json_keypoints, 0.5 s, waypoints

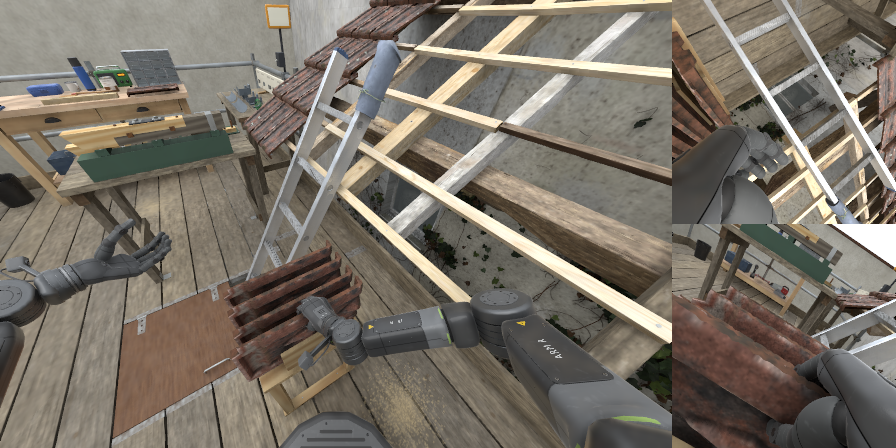R 403 96 724, 20 31 -93, 79 51 34, 18, tips 16 37 124, 22 72 128, 3 69 128, -13 71 122, -29 73 110. L 479 460 1024, 73 -54 42, -41 15 90, 68, tips 15 -6 124, 21 -88 126, 4 -89 125, -12 -89 122, -27 -90 109. Base. Head 0 40. Camera 92 8 1399, 74 0 -67, 0 -100 1
{"right": {"points": [378.7, 58.9, 835.8, 388.1, 85.8, 717.7, 418.3, 105.2, 730.7], "thumb": [16.2, 37.1, 124.4], "index": [21.6, 71.6, 127.6], "middle": [3.2, 69.1, 127.7], "ring": [-13.2, 70.8, 121.5], "little": [-28.9, 73.0, 110.1]}, "left": {"points": [391.8, 524.9, 973.6, 461.1, 466.4, 1063.6, 497.2, 453.5, 984.8], "thumb": [15.1, -5.7, 124.4], "index": [21.0, -88.2, 125.7], "middle": [3.8, -88.5, 125.3], "ring": [-12.4, -88.8, 121.6], "little": [-27.2, -90.2, 108.8]}, "base": [0.0, 0.0, 0.000], "head": [0.000, 0.699]}

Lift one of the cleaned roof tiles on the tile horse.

{"right": {"points": [378.8, 59.1, 917.9, 394.1, 89.7, 802.3, 412.3, 101.2, 810.0], "thumb": [19.4, 65.8, 111.9], "index": [21.3, 63.5, 126.4], "middle": [3.9, 63.2, 125.5], "ring": [-13.3, 69.6, 121.0], "little": [-28.4, 70.9, 110.3]}, "left": {"points": [391.1, 524.5, 974.0, 460.2, 466.0, 1064.2, 496.5, 453.1, 985.1], "thumb": [15.3, -5.8, 124.3], "index": [21.0, -88.3, 125.7], "middle": [3.1, -88.1, 125.3], "ring": [-12.5, -88.4, 121.6], "little": [-27.2, -90.3, 109.2]}}
